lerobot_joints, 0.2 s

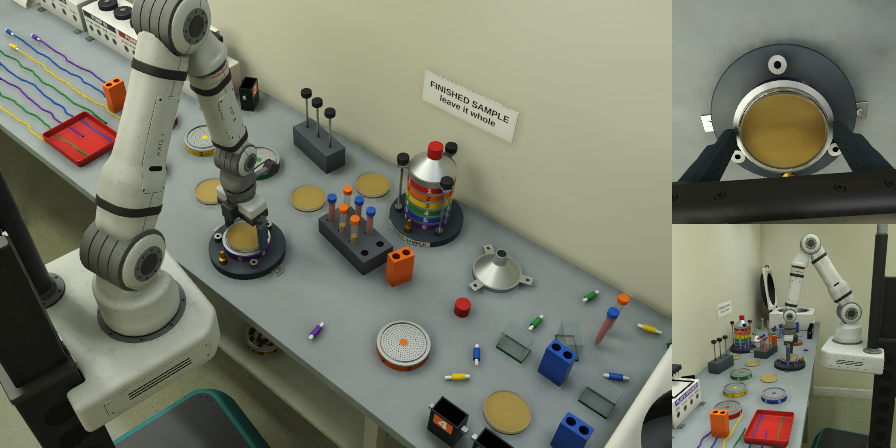R joints -20 26 143 -1 10 10, 356 107 61, 0 0 -100, 18 -98 0, 99. Torso joints 531. Base. Camera -146 -852 1203, 43 54 -72, 79 -62 0
{"j1.pos": -20.0, "j2.pos": 26.4, "j3.pos": 143.5, "j4.pos": -0.5, "j5.pos": 9.9, "j6.pos": 10.0, "grip.pos": 90, "t1.pos": 530.8, "forward.pos": 0.0, "left.pos": 0.0, "turn_left.pos": 0.0}

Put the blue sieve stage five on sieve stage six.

{"j1.pos": -20.0, "j2.pos": 26.1, "j3.pos": 143.5, "j4.pos": -0.5, "j5.pos": 10.3, "j6.pos": 10.0, "grip.pos": 90, "t1.pos": 530.8, "forward.pos": 0.1, "left.pos": 0.0, "turn_left.pos": 0.0}
